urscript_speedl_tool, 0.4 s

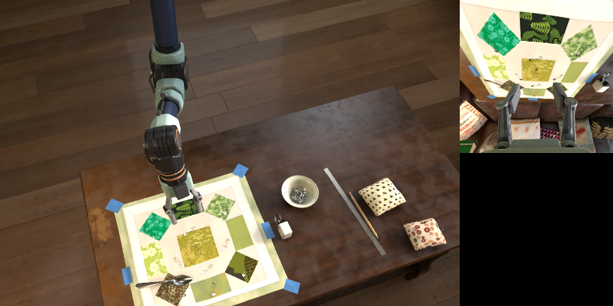R -113 1027 495, 16 94 -31, 89 0 45, 60. Base. Camera 1144, 0 83 55, 100 0 0

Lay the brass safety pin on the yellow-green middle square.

halt
